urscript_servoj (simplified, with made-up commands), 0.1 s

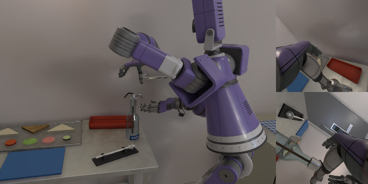R joints 16 23 -57 134 -23 -28 -58, 344 92 1010, 98 19 -4, -20 98 0, 96, tips 15 -12 123, 21 106 124, 4 106 126, -13 107 122. L joints 150 46 -118 138 -119 75 -70, 443 113 1148, 21 -9 -97, -96 -19 -19, 96, tips 15 12 123, 21 -106 124, 4 -107 125, -13 -107 121. Torso joints 481. Base. Camera -361 1037 1522, 60 -72 -35, -77 -64 2
right: servoj([0.2808, 0.4094, -0.9896, 2.3316, -0.4068, -0.4801, -1.0082])
right: rq_move(0)
right: set_thumb([0.015, -0.012, 0.123])
right: set_index([0.021, 0.106, 0.124])
right: set_middle([0.004, 0.106, 0.126])
right: set_ring([-0.013, 0.107, 0.122])
left: servoj([2.6113, 0.7947, -2.0523, 2.4062, -2.0820, 1.3116, -1.2179])
left: rq_move(0)
left: set_thumb([0.015, 0.012, 0.123])
left: set_index([0.021, -0.106, 0.124])
left: set_middle([0.004, -0.107, 0.125])
left: set_ring([-0.013, -0.107, 0.121])
set_torso([0.481])
set_base([0.000, 0.000, 0.0000])

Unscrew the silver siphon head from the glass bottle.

right: servoj([0.2800, 0.4085, -0.9898, 2.3318, -0.4078, -0.4807, -1.0087])
right: set_ring([-0.013, 0.107, 0.121])
left: servoj([2.6116, 0.7957, -2.0523, 2.4070, -2.0824, 1.3114, -1.2179])
left: set_middle([0.004, -0.106, 0.125])
